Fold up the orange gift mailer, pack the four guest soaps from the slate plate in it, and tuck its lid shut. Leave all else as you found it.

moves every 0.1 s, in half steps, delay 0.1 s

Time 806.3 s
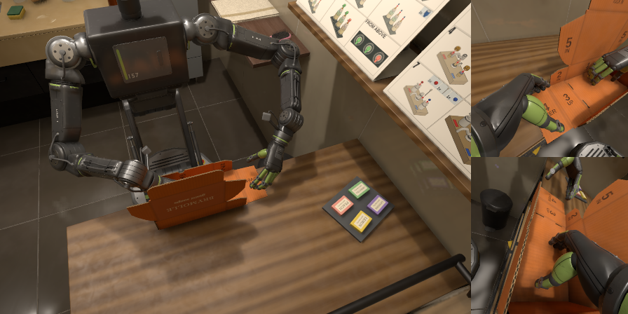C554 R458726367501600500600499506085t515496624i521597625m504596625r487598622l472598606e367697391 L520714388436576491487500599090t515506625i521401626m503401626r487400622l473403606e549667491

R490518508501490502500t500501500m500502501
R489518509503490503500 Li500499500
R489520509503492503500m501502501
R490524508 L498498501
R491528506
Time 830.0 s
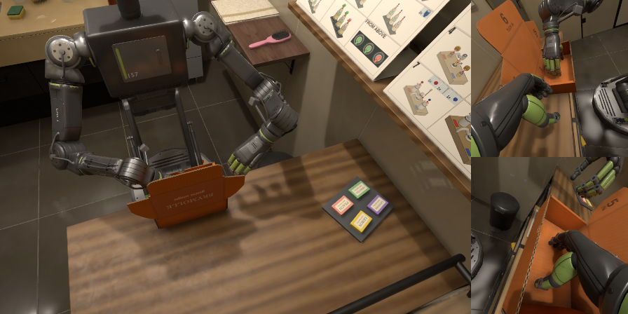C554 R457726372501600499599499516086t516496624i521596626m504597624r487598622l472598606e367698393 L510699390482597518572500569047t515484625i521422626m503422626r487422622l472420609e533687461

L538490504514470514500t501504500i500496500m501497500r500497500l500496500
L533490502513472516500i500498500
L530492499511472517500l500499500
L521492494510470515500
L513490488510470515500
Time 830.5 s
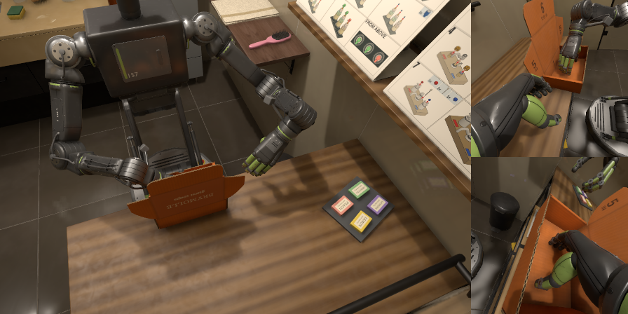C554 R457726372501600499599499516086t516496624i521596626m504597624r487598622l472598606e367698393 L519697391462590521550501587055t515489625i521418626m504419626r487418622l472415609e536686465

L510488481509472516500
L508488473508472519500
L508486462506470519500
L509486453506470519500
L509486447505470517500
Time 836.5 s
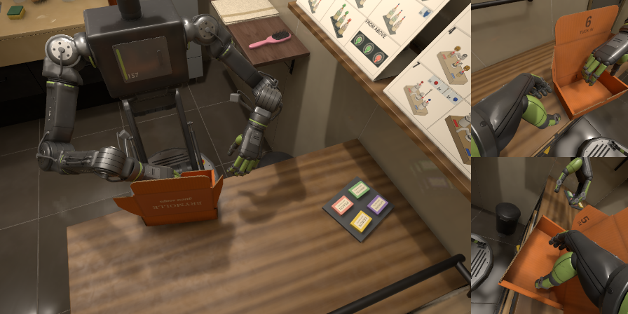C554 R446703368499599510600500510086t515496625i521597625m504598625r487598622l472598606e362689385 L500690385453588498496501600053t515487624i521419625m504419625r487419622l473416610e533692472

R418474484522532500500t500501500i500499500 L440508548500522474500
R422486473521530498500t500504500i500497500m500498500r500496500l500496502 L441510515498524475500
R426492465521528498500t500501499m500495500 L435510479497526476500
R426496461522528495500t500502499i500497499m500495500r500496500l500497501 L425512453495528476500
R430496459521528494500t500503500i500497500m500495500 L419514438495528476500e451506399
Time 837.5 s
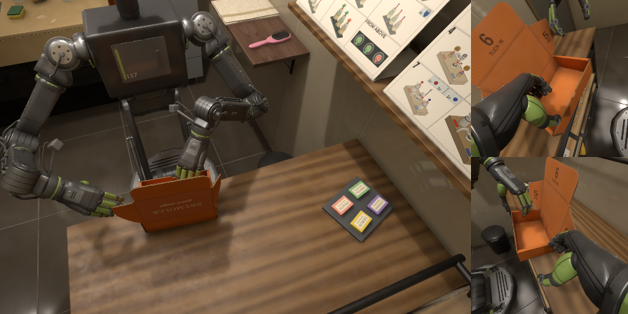C554 R410695354522588543589500455067t515507624i521589625m504589625r488587622l472589609e335686394 L467701378496600503539499592055t515488624i521418625m504418625r487417622l473415610e520692447

R519490462517528489500t500499500i500497500m500496500 L489592474501506493500
R524488453516530487500t500501500i500498500r500498500l500499500 L495586487500502496500
R528486448514530488500t500496500m500497500l500499500 L499572498
R533486443514530488500t500500499i501500500m500499500r500498500 L501556502
R539488441512530487500t500498500i500499500m500499500 L503538503
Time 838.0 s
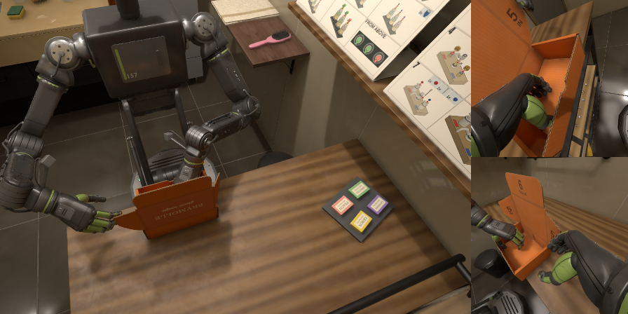C554 R416691340546575547572500430056t515512624i521583625m504583625r488584622l472586610e341687391 L463725371503600504543495590055t515488624i521418625m504419625r487417622l473415610e514698450

R544490443511530485500 L504536505
R549494446511530485500i500499500 Lm500497501
R557498453509528485500 L506534509i500496502m500495502
R572500481504522490500 Li500495502
R577500514502516495500m500502500 Lt500499500i500494502m499494502
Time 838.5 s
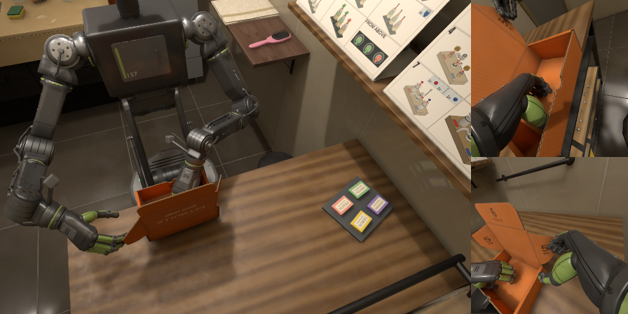C554 R428689327565564541553501415055t515511624i521581625m504581625r488583622l472585609e350689388 L463726370501600500543499590053t515489624i521421624m504421624r487417622l473415610e514699451

R546500548i501504500 Li501493501m499493501
R511502569 Li501492501m499493501
R501504577i501502500m500499500 Li501492501
R517504573500500500500t500501500m501500500r500497500l500497500e486530536 Lt500499500i501491501m500494502
R540504561500502500500t500505500i500495500m500499500
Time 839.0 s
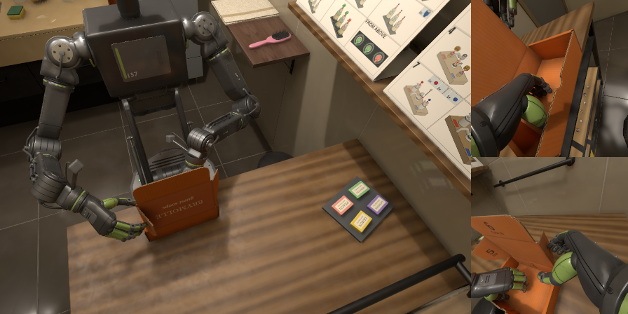C554 R437689339570562536546500411058t515511624i521586625m504583625r488583622l472585609e349695395 L463725370501600500543500590054t515489624i521421625m504419625r487417622l473415610e514699451

R557502546502504499500t500508499i500493500m500499500r500496500l500496500 Li501490501
R563502533503504501500m500497500r500497500 Lm500494502
R559504524503504501500t500504500 Li501488501
R552504518 Li501486500
R542504513502498499500 Li501485500
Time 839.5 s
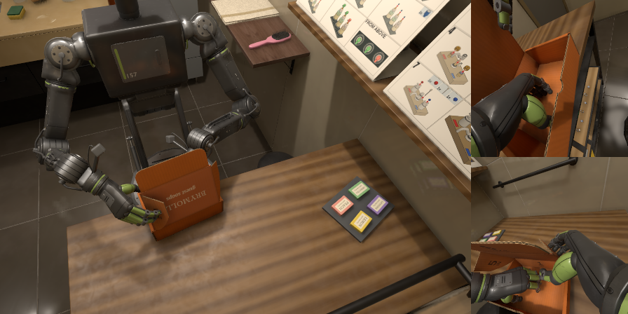C554 R447689347573562529538499407052t515519624i520586625m503585625r488580622l472581610e353700398 L463725370501600499543500590053t515489624i521423625m504419625r487417622l473415610e515699451

R532504511502500499500r500499500 Li501484500m500493501
R527504508503500501500
R524504505503498501500 Lm500492502
R522504506503498501500
R521504504 Lt500497500i500496500m500497501
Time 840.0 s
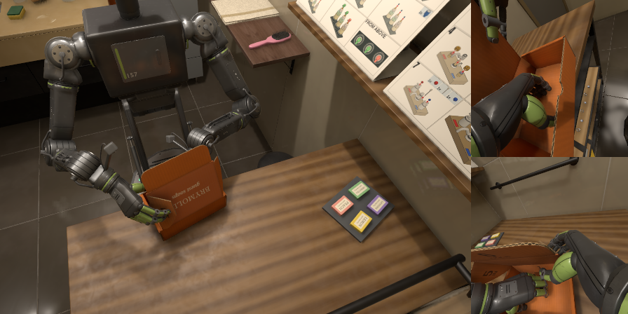C554 R453689347574562527535500406049t515519624i520584625m504583625r487580622l472581610e358701397 L463726370501600499543500591059t515489624i521413625m504417625r487417622l473415610e515699451

R519504505502498499500 Lt500492500i500503500m500501501
R517504504502500499500 Lt501487499i500507500m500503500
R515504505 Lt501485499i500508500
R515504505 Lm501503500
Lt501491499
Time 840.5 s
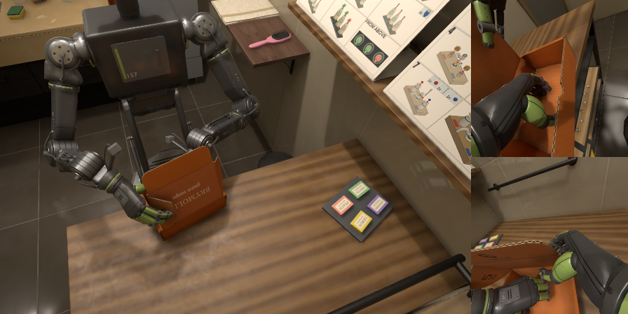C554 R455689346575561525532500405049t515519624i520584625m504583625r487580622l472581610e360701397 L463726370501600500543500590054t515486624i521414625m503419624r487417622l473415610e514699451

R512504508 Lt500497500m501501501
Lt500500501i500505501m500500501
Lt500502501m500499501
Lt500503501i500503501
Lt500504500
hold
Lt500505500
hold
Lm500498500
L507534512511500495500
hold
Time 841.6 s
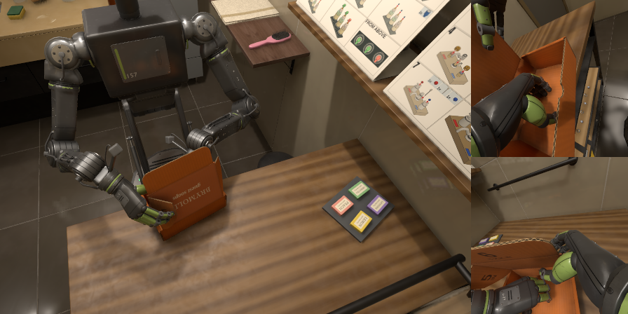C554 R455689346575561525532500405049t515519624i520584625m504583625r487579622l472581610e361701397 L463726369501600500543500590049t515482624i520416625m504421625r487417622l473415610e514699451

Lm500498501
hold
Lt500504501
Li501501500
R503498501500500500500
Lt500504500
Rt500503499i500493500m500495500l500496500
Rr500499500
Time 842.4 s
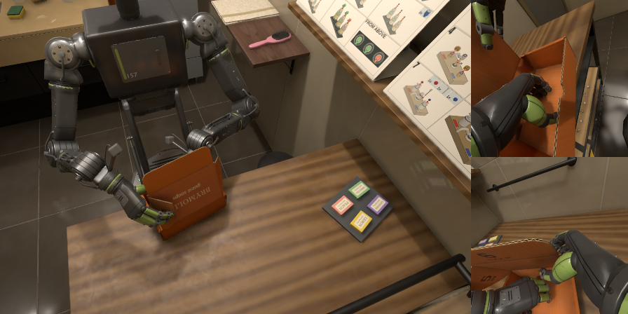C554 R455689345575561525532500405048t515519624i521583625m504582625r487579622l472581610e361701397 L463726369501600501543499590050t515483624i521416625m504419624r487417622l473415610e514699450

L506534515
R503498501500500500500t500501500r500499500
Rr500499500
Rt500502500i500494500m500497500l500498500
R502500504t500503500m500496500r500499500l500497500
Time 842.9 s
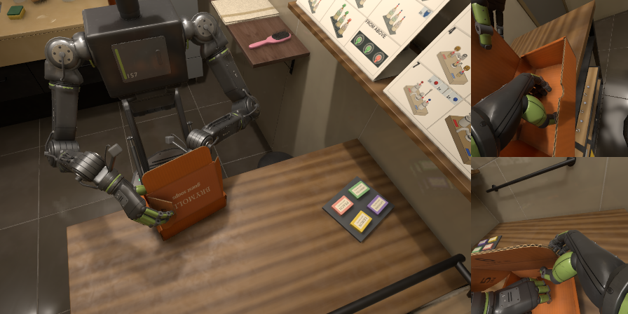C554 R455689345575561524531500405042t515522623i520579625m504579625r487578622l472577610e361701397 L463726369501600500543499590051t515483624i521416625m504419624r487417622l473415610e514699450

hold
Rr500499500
Rr500499500 Li500502501
hold
R500500504499496503500r500499500
R492502507500492504500
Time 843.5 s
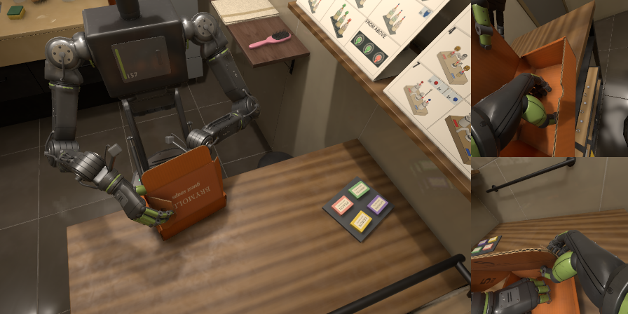C554 R455689345575561524531499405037t516525624i520577625m504577625r487576622l472574610e361701397 L463726369501600500543500590051t515483624i521416625m504419624r487417622l473415610e514699450

R483504507499490507500r500499500
R472504500497490510500r500499500
R464502495497490510500
R456500492496490512500t500502500i500493499m500496499r500499500l500498500
R452498494494490513500
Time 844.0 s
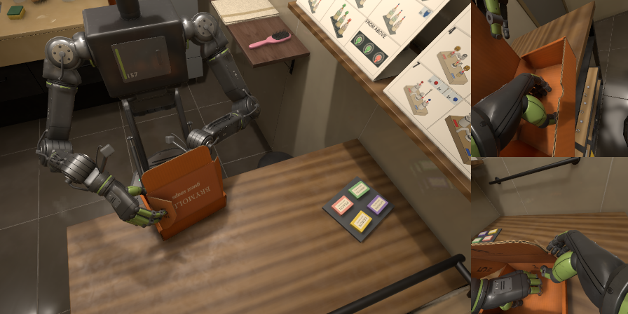C554 R448689345569566529539500408036t516525624i521577626m504576625r487575622l472574610e356699395 L463726369501600500543500590051t515483624i520416625m504419624r487417622l473415610e514699450

R454496497493488516500t500499500i500496500m500499500l501500500
R457496506492484518500t499492501i500501500m500503501r500503500l500506500
R460496525490480519500t499489501i500503500m500505501r500504500l500508500
R457498537489480520500t500489501i500507500m500506500r500506500l500509500
R447498539486486523500t500493500i500505500
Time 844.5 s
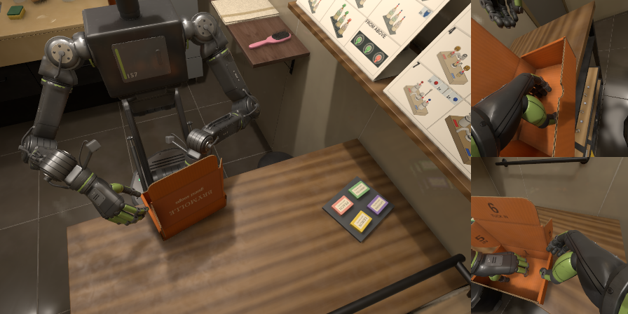C554 R435689347553578532551500414044t515518624i521577625m504577626r487578622l472579610e347693393 L463726369501600500543500590051t515483624i520416625m504419625r487417622l473415610e514699450

R437500536485494521500t500494500i500505500m500505500r500505500l500505500
R427504532482500520500r500503500
R417506525482504518500t500496500i500503500m500504500r500504500l500503500
R409508522482510518500r500502500
R419508518483512516500
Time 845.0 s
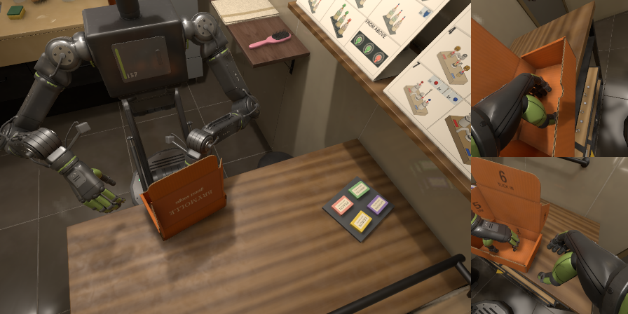C554 R415691355537591519553496415058t515510625i521583625m504584625r487584622l472587610e329687399 L463726369501600500543500590051t515484624i520416625m504419625r487417622l473415610e514699450

R454504510
hold
R503500497500500500500
hold
hold
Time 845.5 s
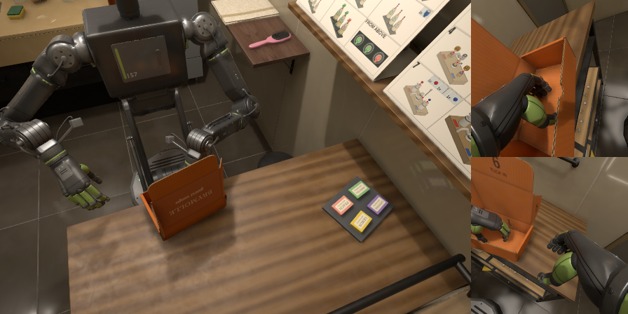C554 R406692357533594511549493413060t515509624i521584625m504585625r487585622l472587610e319684406 L463726370501600500543500590052t515484624i520415625m504419625r487417622l473415610e514699450

hold
hold
R504500498
R506502498
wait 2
R525482466501488502500t500501500i500499500m500499500r500499500l500499500
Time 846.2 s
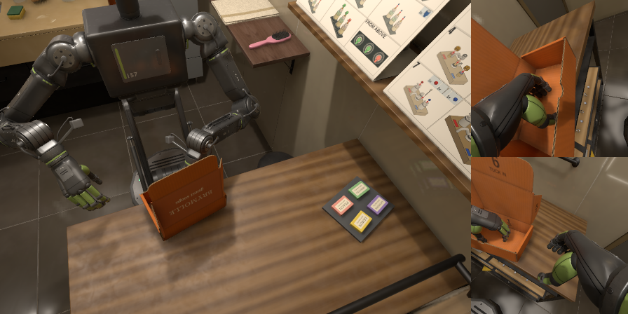C554 R406692357533594511549493413060t515509624i521584625m504585625r487585622l472587610e319684406 L463726370501600500543500590052t515484624i520415625m504419625r487417622l473415610e514699450

R546464432503476503500m501500500r500498500l500497500
R557454417503470501500t500505500i500497500m500499500
R559456422501470502500t500503500m500496500r500497500l500498499
R559458427501468502500t500504500m500498500r500498500
R558458429501468502500t500502500i500498500m500496500r500497500l500498500
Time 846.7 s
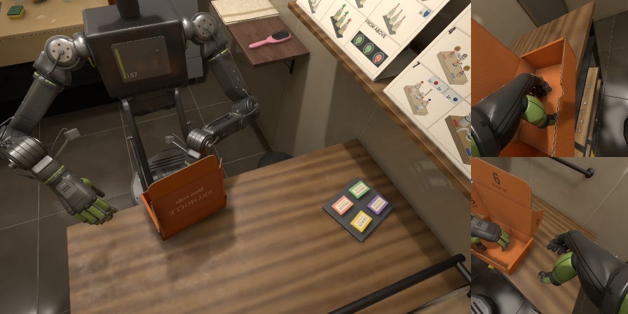C554 R416684341528594519566495425055t515512624i521581625m504583625r487582622l472584609e335680389 L463726370501600500543500590052t515485624i520416625m504419625r487417622l473415610e514699450

R554462435498468501500t500504500i500498500m500499500
R550466443496468502500t500502500i500497500m500497500r500498500l500498500
R546470453498470501500t500504500m500499500
R541474462498470501500t500501500i500498500m500497500r500498500l500498500
R534480473496468502500t500504500i500498500m500499500
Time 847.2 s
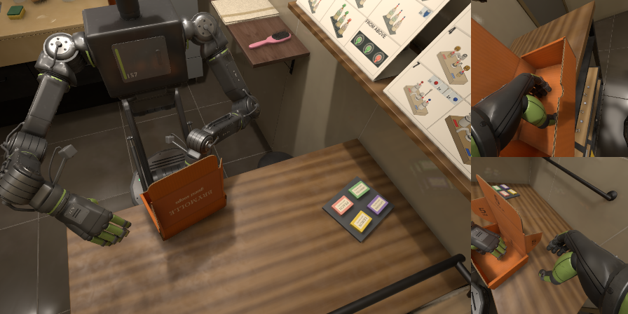C554 R430674325520594527586497448047t515516625i521578625m504579625r488579622l472581609e359667374 L463726369501600500543500590052t515485624i520416625m504419625r487417622l473415610e514699450

R531484485496468502500t500501500i500498500m500497500r500497500l500497500
R528490500496470502500t500504500i500498500m500499500l500498500
R529494512494470500500t500501500i500498500m500497500r500498500l500498500
R538496525491470499500t500504500i500498500m500499500
R551496535487470499500t500501500i500498500m500497500r500498500l500498500
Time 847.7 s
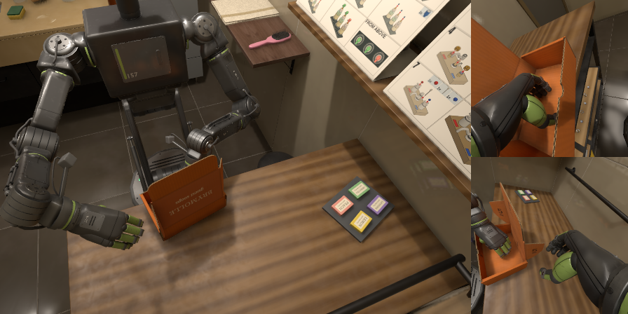C554 R438671322511595528597496476041t515520625i521575625m504576625r488576622l472578609e373657369 L463726369501600500543500590052t515485624i520416625m504419625r487417622l473415610e514699450

R562496542483472496500t500504499i500498500m500499500
R565498543485474495500t500499500i500499500m500498500
R542500530492484497500
R515498511497494499500
hold
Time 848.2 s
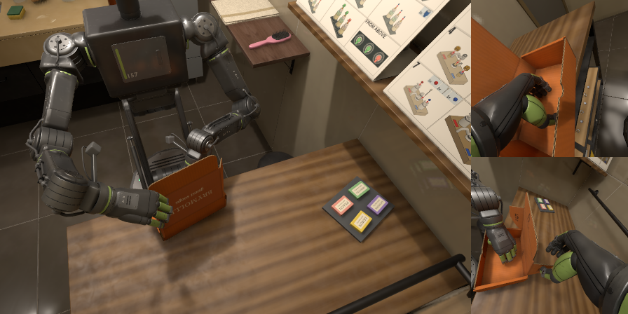C554 R452670332507598519600492500037t515522624i521573625m504574625r488574622l472576609e381658370 L463726370501600500543500590052t515485624i520416625m504419625r487417622l473415610e514699450

hold
hold
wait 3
R498500501
hold
hold
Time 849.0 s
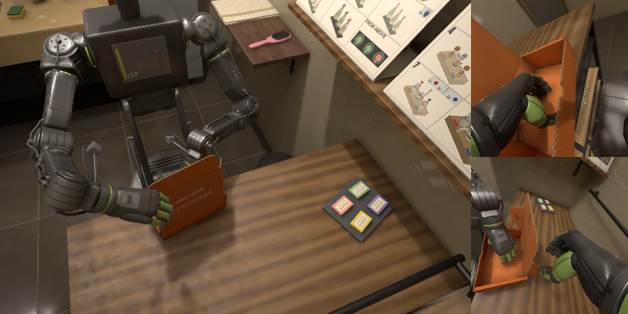C554 R452670332507598519600492501037t515521625i521573625m504573625r488574622l472576609e381658370 L463726369501600500543500590052t515485624i520416625m504419625r487417622l473415610e514699450

hold
R500526500500502500500
R501552497t500501500r500499500l500499500
R500556496500504500500i500499500m500499500
R500542496i501500500r500497500l500498500
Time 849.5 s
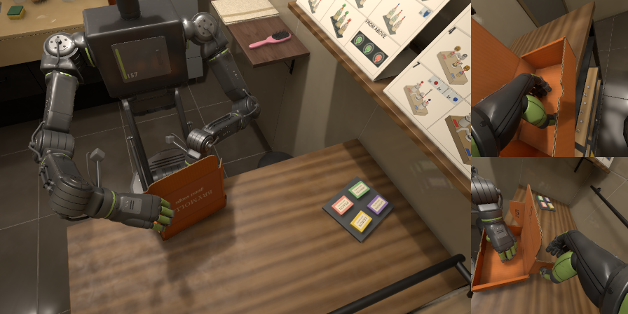C554 R452678331508598519600492499037t515521625i521573625m504573625r488574622l472576609e380661371 L463726369501600500543500590052t515485624i520416625m504419625r487417622l473415610e514699450

R498528496t500505499i500497500m500498500r500498500
R497518499t500504500i500496500m500495500r500495500l500495500
R496510500t500501500i500499500m500499500
R494508500t500505499i500497499m500498499r500495500l501494500
R491504499t500504500i500495500m500495500r500495500l501495500
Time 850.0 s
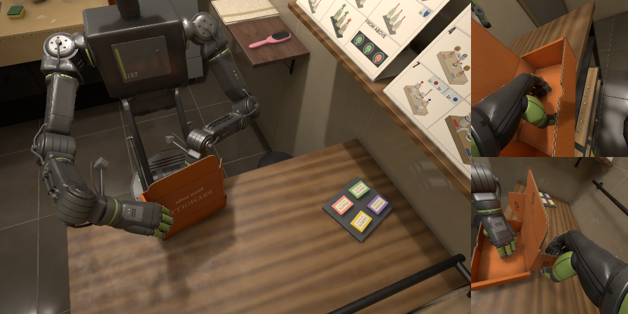C554 R451684330508598519600492498030t515525624i521570625m504570625r488568622l472570609e379665372 L463726369501600500543500590052t515485624i520416625m504419625r487417622l473415610e514699450

R489502500i500496500m500495500
Rt500502501i500497501m500496501l500498500
R498500501t500501500i500499500m500499500
Rt500507498i500496499m500498499
Rt501512497i500494498m500496499r500495500l500495500
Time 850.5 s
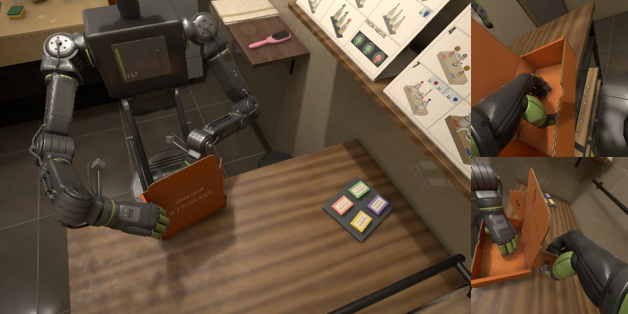C554 R449685330508598519600492498020t516530624i521565625m504565625r488564622l473566609e378666372 L463726369501600500543500590052t515485624i520416625m504419625r487417622l473415610e514699450

Rt501513496i500493498m500496499
hold
Rt500505498i500497499m500498499r500497499l500498500
Rt500504499i500498500r500497499
Rl500499500
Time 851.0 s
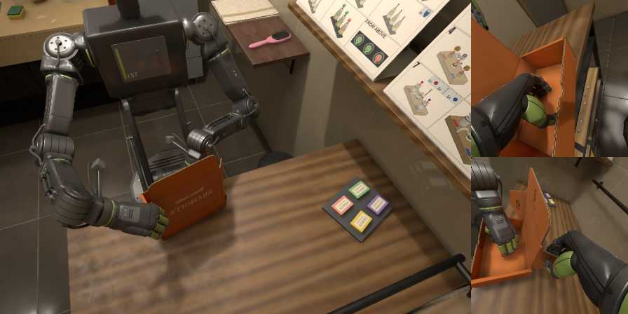C554 R449685330508598519600492498003t516541621i521557623m504560624r487560622l472561609e378666372 L463726369501600500543500590052t515485624i520416625m504419625r487417622l473415610e514699450

R498498501501508497500t500504499m500499500l500499500
R494498500503522497500t500505499i500499500m500498500l500498500
R492500501504532498500
R492500501504534498500t501506498i500498500
R492500501506534498500m500498500l500499500
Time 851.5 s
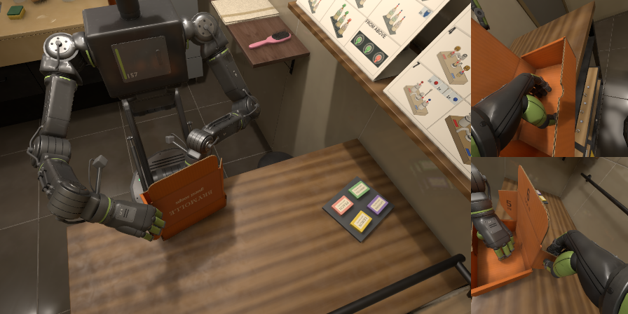C554 R448685330513597519598491481001t516541622i521556623m504558624r487560622l472558609e374670373 L463726369501600500543500590052t515485624i520416625m504419625r487417622l473415610e514699450

R492500501506536498500l500499500
R494500502504536498500i500497499
R494500502504534498500t500506498l500499500
R495500504504534498500
R493500505504534500500t501507498
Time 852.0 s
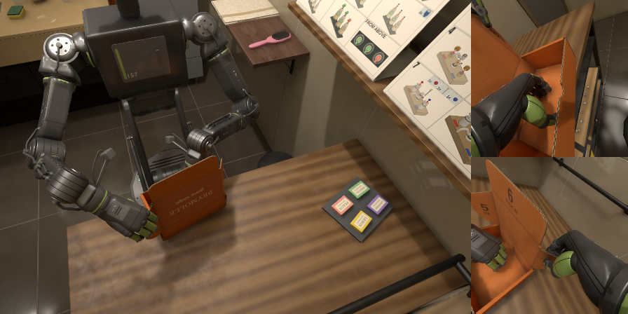C554 R446685331521596517587490451000t516541622i521555624m504558624r487560622l472557609e366676376 L463726369501600500543500590052t515485624i520416625m504419625r487417622l473415610e514699450

R493500505506534500500
R495502504506534500500m500498500
R496502506506536500500m500497499l500499500
R498502505506536500500t501508497
R499502507506534500500
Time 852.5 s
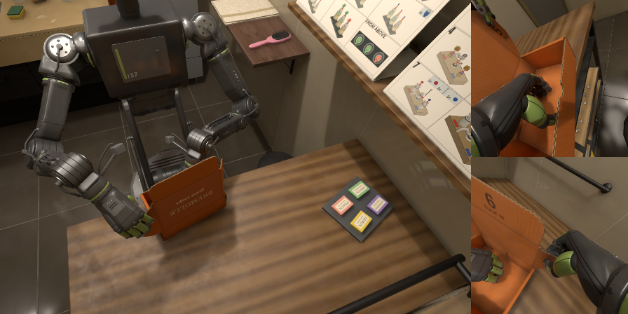C554 R445685332527595514566493425000t516541622i521555624m504557624r487560622l472556609e362680379 L463726369501600500543500590052t515485624i520416625m504419625r487417622l473415610e514699450

R499502507507534501500
R499502507507534501500
R499502507507534501500
R501502508509534501500
R501502508509534501500
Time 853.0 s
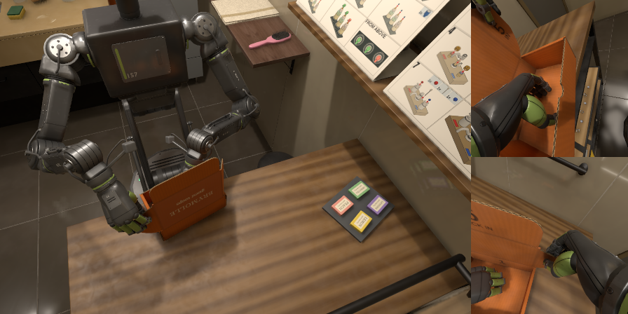C554 R444685333531595510539498408000t515541622i521555624m504557624r487560622l472556609e362682380 L463726370501600500543500590052t515485624i520416625m504419625r487417622l473415610e514699450

R501502508509534501500
R501502508509532501500e514500498
R504502509509532501500e516498498
R504502509509534501500
R504502509508534499500
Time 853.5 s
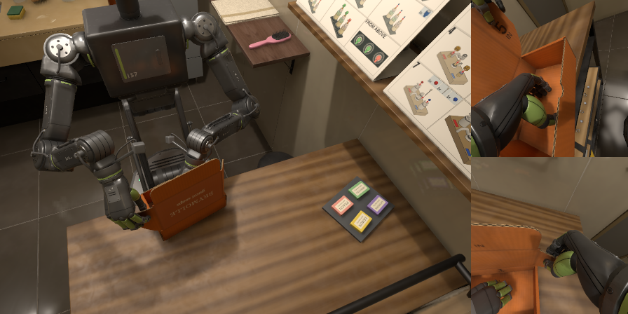C554 R443685335534594507508505400000t515541622i521555624m504557624r487559622l472556609e366683380 L463726370501600500543500590052t515485624i520416625m504419625r487417622l473415610e514699450

R506502509510534498500
R506502509511532500500i499497499
R505502507511532500500
R505502507510534498500
R506502509510534498500
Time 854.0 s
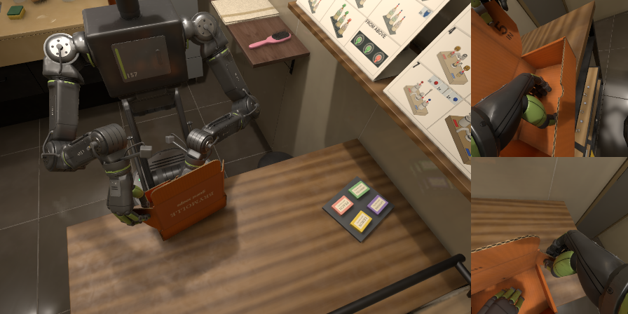C554 R444685336537593503477513403000t515541622i520555624m504557624r487559622l472556609e373683380 L463726370501600500543500590052t515485624i520416625m504419625r487417622l473415610e514699450

R506502509510532498500t502508497r500499500
R507502508510532498500e516484491
R509502507511532495500e491456473
R509502505511534495500e479440465
R504502505509526496500e484448472
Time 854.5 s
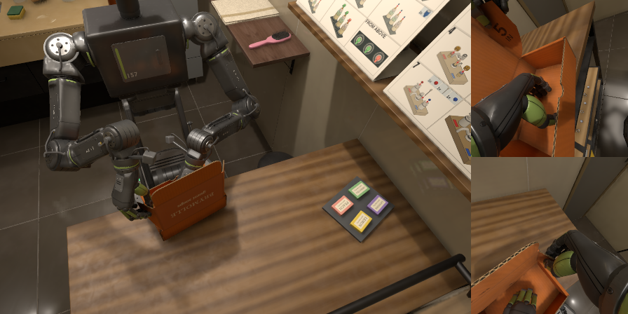C554 R445685338541591499449522416000t516541622i520556624m504557624r487559622l472556609e378680378 L463726370501600500543500590052t515485624i520416625m504419625r487417622l473415610e514699450

hold
R502502499502502499500
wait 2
Rt501507498
Rt500502499i500499500m500499500
Rt500499500i500501500m500501500r500501500l500501500
Rt500498500i500503500m500503500r500503500l500503500
Rt500498500
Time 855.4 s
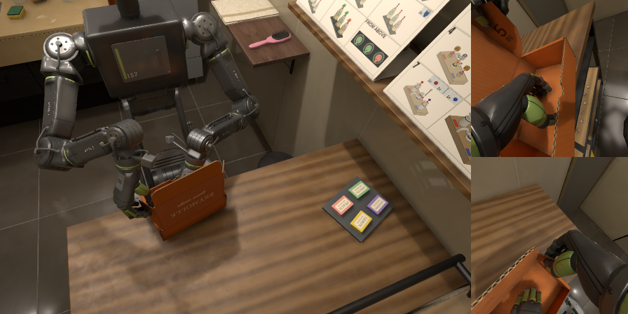C554 R445685339542591498443524422002t515540623i520556624m504557624r487559622l472556609e375673375 L463726370501600500543500590052t515485624i520416625m504419625r487417622l473415610e514699450

hold
R503498501498498501500t500497500i500502500m500503500r500503500l500503500
R500500500492490507500r500503500l500503500e489486494
R497500497484480513500t500494500i500505500m500505500r500506500l500505500e472476490
R494502496481474512500t500493501i500506501m500504501r500506499l501510500
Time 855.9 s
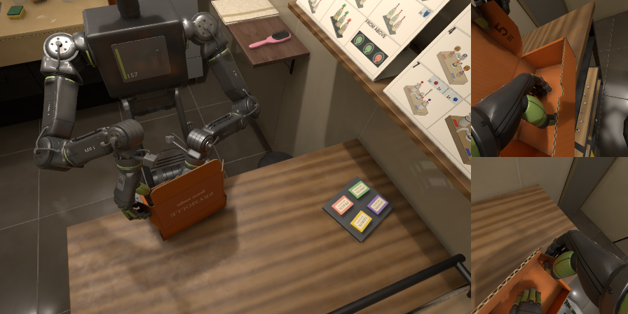C554 R445686339540592497445521419009t515537622i520559624m504562624r487564622l472561609e374672374 L463726370501600500543500590052t515485624i520415625m504419625r487417622l473415610e514699450

R492502497482472509500t500491501i501508501m500506501l501511499
R492500497485470506500t500492501r500502500l501510499
R491498495488468503500t500493501i500506501m500505500r500502500
R491500495489468500500t500495501i500504501m500503500l500501500e451496502
R491500495488468498500t500495500i500504500m500503500r500503500l500501501
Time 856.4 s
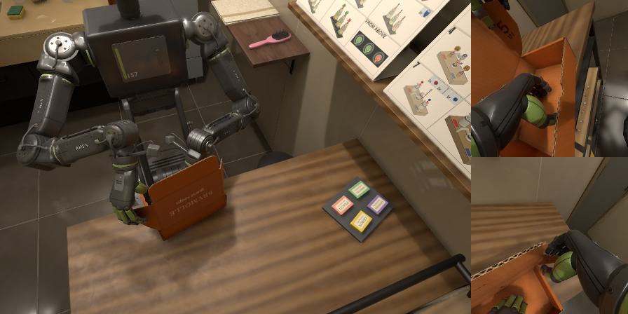C554 R443686337534594493468504405029t515525624i521569625m504570625r487571622l473575609e365670374 L463726370501600500543500590052t515485624i520416625m504419625r487417622l473415610e514699450

R491498493490466496500t500497500m500502500
R490498491493464492500t500497500i500503500m500503500r500502500l500502500
R488500492494464491500
R487500490497466493500t500497500i500502500m500502500r500502500l500502500
R484500487499466492500t500498500
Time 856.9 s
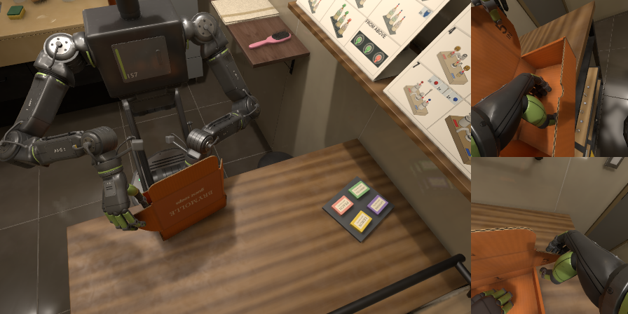C554 R440686335540592497500497400039t515520624i521574625m504574625r487574621l473576609e351670376 L463726370501600500543500590052t515485624i520416625m504419625r487417622l473415610e514699450

R481502484501466491500t500498500i500502500m500502500r500502500l500502500
R476506484503464490500
R474504483503464490500t500498500i500502500m500502500r500502500
R473506481504466490500l500501500
R475506480504468490500i500501500
